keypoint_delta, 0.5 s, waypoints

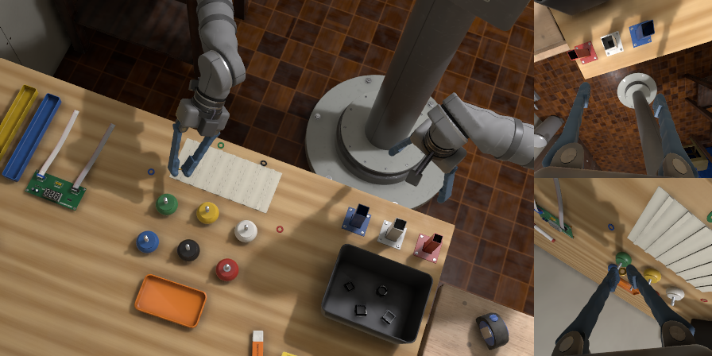R -128 1405 542, -36 74 -56, 83 53 17, 15. L 374 1342 517, 0 100 0, -68 0 73, 124. Camera 1492, 4 94 35, 100 -4 0

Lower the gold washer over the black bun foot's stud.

R555495412493501508442499546
